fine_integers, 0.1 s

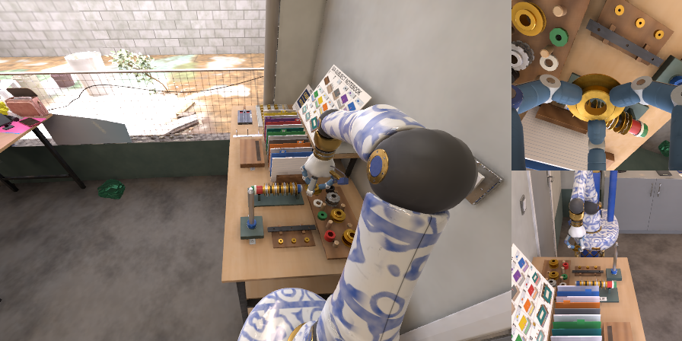R 489 -76 211, 0 0 -100, 5 100 0, 30, tips 0 -23 132, 19 11 130, -20 12 131. Base. Camera 23 147 735, 73 -4 -68, -5 -100 0
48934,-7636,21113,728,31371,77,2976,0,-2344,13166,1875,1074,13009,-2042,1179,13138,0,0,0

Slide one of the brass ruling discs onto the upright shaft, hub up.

48521,-2302,23192,1002,31363,75,1536,0,-1645,12770,1089,580,12524,-1146,587,12628,0,-1,0
